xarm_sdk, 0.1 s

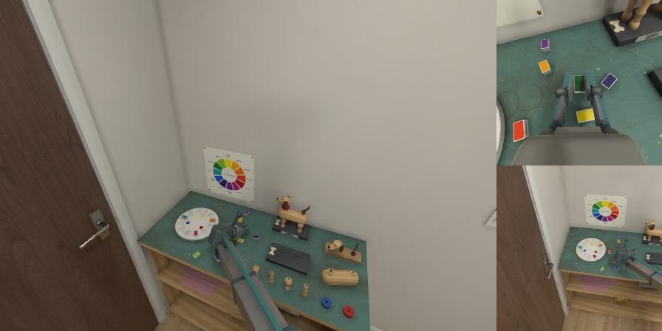R 765 532 48, 82 -20 -53, -25 -97 -2, 19. Base. Camera 38 205 894, 79 34 -51, 39 -92 0
arm.set_servo_cartesian([765.1, 532.3, 48.0, -177.4, -57.7, -16.5])
arm.set_gripper_position(169)
base.move(0.0, 0.0, 0.0)

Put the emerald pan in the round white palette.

arm.set_servo_cartesian([763.3, 572.9, 67.3, -170.8, -60.9, -11.5])
arm.set_gripper_position(136)
base.move(-0.1, 0.0, 0.0)
